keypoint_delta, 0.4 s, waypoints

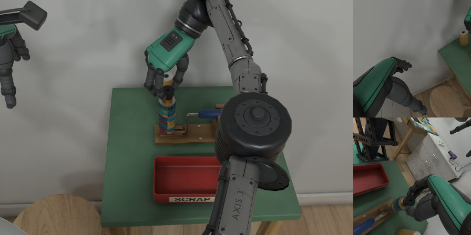R -3 544 554, -1 100 2, -80 0 -60, 21, tips 13 28 124, 24 65 126, 7 64 125, -10 42 56, -22 42 51. L -262 414 446, 0 100 0, 13 0 -99, 96, tips 15 12 123, 21 -106 124, 4 -106 125, -13 -107 122, -28 -104 102. Base. Camera 708, 2 75 66, 100 -3 0

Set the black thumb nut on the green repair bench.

R500495499489500490512500506t502507498i499494498m500494498r500501499l500500500 L502499499499500501499500501 B500500500
